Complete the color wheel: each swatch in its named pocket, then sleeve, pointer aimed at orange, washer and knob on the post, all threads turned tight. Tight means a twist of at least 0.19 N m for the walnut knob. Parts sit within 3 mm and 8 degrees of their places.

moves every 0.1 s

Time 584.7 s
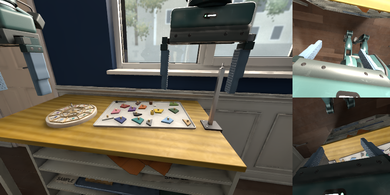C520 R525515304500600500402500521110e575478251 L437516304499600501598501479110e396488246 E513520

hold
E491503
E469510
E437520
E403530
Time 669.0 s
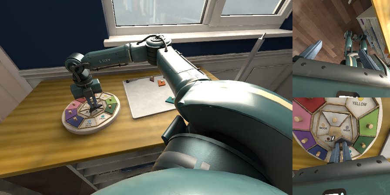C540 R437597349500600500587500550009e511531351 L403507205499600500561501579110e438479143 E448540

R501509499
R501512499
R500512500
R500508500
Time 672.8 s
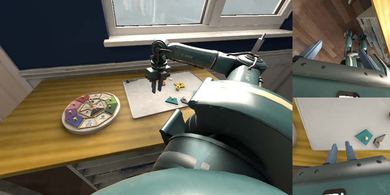C540 R514587367499600500587501549024e582542336 L403508205499600500561501579110e438479143 E448540

R562504515
R557508514
R542512511501500499500
R524515506
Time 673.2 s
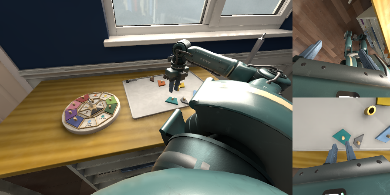C540 R538591373500600500587500549024e593548324 L403507205499600500561501579110e438479143 E448540

R508512502
R502506501
hold
hold
hold
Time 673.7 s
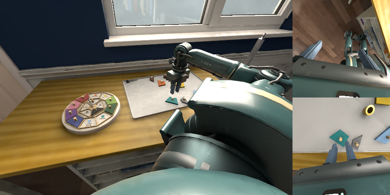C540 R539594373500600500587500549024e594548323 L403507205499600500561501579110e438479143 E448540

R499509500
R499518500e500504499
R500525500
R500527500
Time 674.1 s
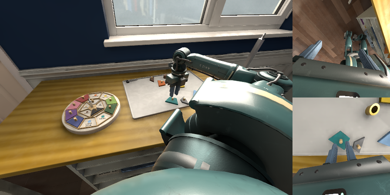C540 R539600373500600500587500549024e594549322 L403508205499600500561501579110e438479143 E448540

R500522500
R500514500
R500506500
R500502500
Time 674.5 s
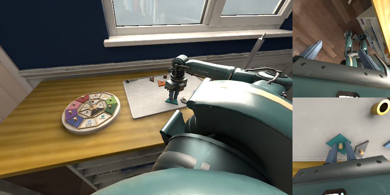C540 R539607373500600500587500549024e594549322 L403508205499600500561501579110e438479143 E448540

hold
hold
R499500500500500500476
hold
hold
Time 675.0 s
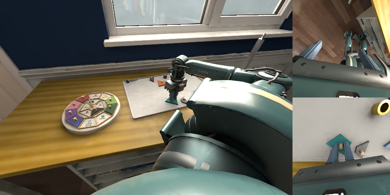C540 R539607373500600500587500549017e594549322 L403508205499600500561501579110e438479143 E448540

hold
hold
hold
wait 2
R500491500
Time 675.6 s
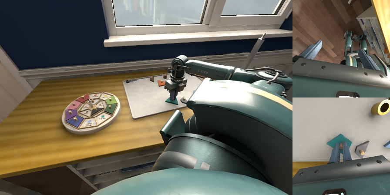C540 R539607373500600500587500549009e594549322 L403508205499600500561501579110e438479143 E448540

R498480499
R489469495500498500500e496502505
R477463491500494500500
R461468485500486500500
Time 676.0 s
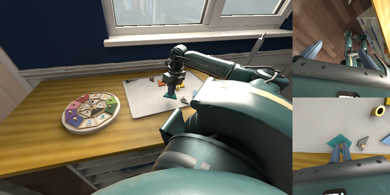C540 R534595371500600501585500553009e592549324 L403507205499600500561501579110e438479143 E448540

R448479480499479500500
R440489477499475500500
R440496476500474500500
R440499476500473500500
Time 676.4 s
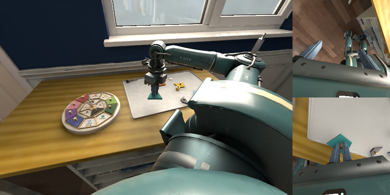C540 R508589361501600500559499581009e581542337 L403507205499600500561501579110e438479143 E448540

R439500476500474501500
R439500477500474501500
R439500476500474501500e446480525
R439500476500473500500e441478521
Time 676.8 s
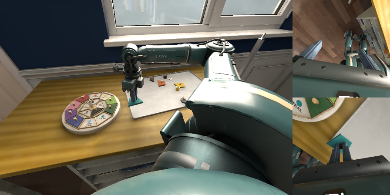C540 R483589351500600500525500597009e561534349 L403507205499600500561501579110e438479143 E448540

R439500477500473500500e439481516
R439501477500475501500
R440503477499477501500
R446508479500484501500
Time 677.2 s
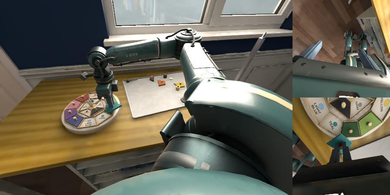C540 R458590341501600500490500599009e535527354 L403507205499600500561501579110e438479143 E448540

R455513483500492501500
R472515490500497501500
R488515496
R498510500
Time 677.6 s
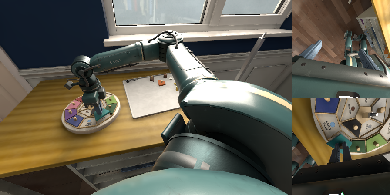C540 R448596338500600500485500599009e520528353 L403507205499600500561501579110e438479143 E448540

hold
hold
R500500500
R500501500
R500504500
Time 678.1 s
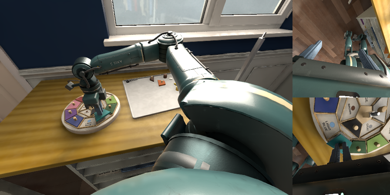C540 R448596338500600500486500599009e521529353 L403507205499600500561501579110e438479143 E448540

R500508500
R500511500
R500512500
R500508500
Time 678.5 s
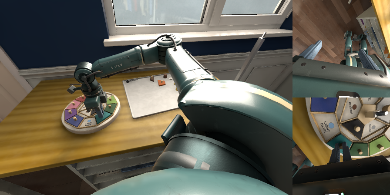C540 R448601338500600500485500599009e520531353 L403507205499600500561501579110e438479143 E448540

hold
hold
R500501500
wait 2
R500501500500500500515
hold
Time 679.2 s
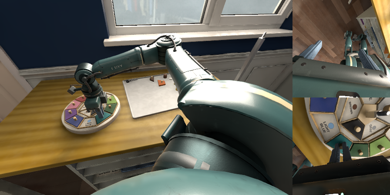C540 R448601338500600500485500599013e520531353 L403507205499600500561501579110e438479143 E448540

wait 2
R500500500
hold
R500499500
R500491500
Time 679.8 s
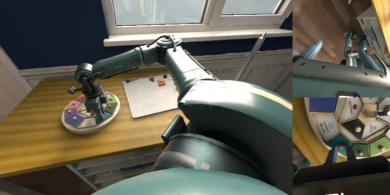C540 R448601338500600500485500599024e520531353 L403507205499600500561501579110e438479143 E448540

R503481501
R514472505
R529468509e532487501
R544474515e546490500
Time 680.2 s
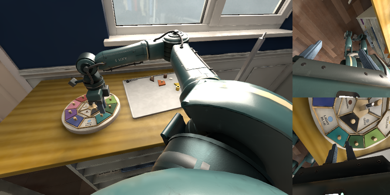C540 R452593339500600500485500599024e527527354 L403507205499600500561501579110e438479143 E448540

R556484518e560501498
R561494519e564511494
R562497520
R562499520
